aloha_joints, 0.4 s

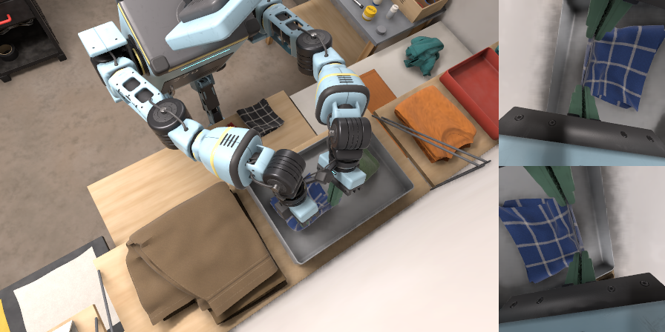R joints 134 -3 -80 27 86 -82 -61, 725 -45 1195, 45 17 -87, 89 0 46, 3. L joints 138 0 -95 31 -79 79 119, 723 56 1196, 45 -18 -88, -89 0 -45, 3. Torso joints 421. Base. Camera 746 -314 1988, -25 27 -93, 53 84 10
[2.404, 0.003, -1.656, 0.537, -1.376, 1.370, 2.079, 0.03, 2.340, -0.044, -1.402, 0.480, 1.499, -1.434, -1.067, 0.03, 0.421, 0.000, 0.000, 0.000]

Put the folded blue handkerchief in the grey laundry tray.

[2.349, -0.028, -1.662, 0.474, -1.385, 1.334, 2.042, 0.04, 2.292, -0.080, -1.397, 0.401, 1.480, -1.392, -1.116, 0.05, 0.421, 0.000, 0.000, 0.000]
